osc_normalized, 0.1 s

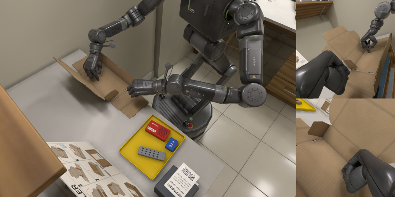R 605 -134 845, 2 21 -98, 85 50 13, 0, tips 21 44 80, 17 51 125, 6 43 74, -10 40 66, -22 39 60. L 517 94 915, 31 -44 -84, -74 45 -50, 0, tips 21 -44 81, 17 -48 124, 6 -43 74, -10 -40 66, -22 -39 60. Base. Camera 786 616 1664, -33 -48 -81, -83 56 1

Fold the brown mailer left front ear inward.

[0.000, 0.000, 0.000, 0.000, 0.000, 0.000, 1.00, 0.000, 0.000, 0.000, 0.000, 0.000, 0.000, 0.000, 0.000, 0.000, 0.000, 0.000, 0.000, 0.000, 0.000, 0.000, -0.033, -0.002, 0.007, 0.023, -0.032, -0.102, 1.00, 0.000, 0.000, 0.000, 0.000, 0.000, 0.000, 0.000, 0.000, 0.000, 0.000, 0.000, 0.000, 0.000, 0.000, 0.000, 0.000, 0.000, 0.000]
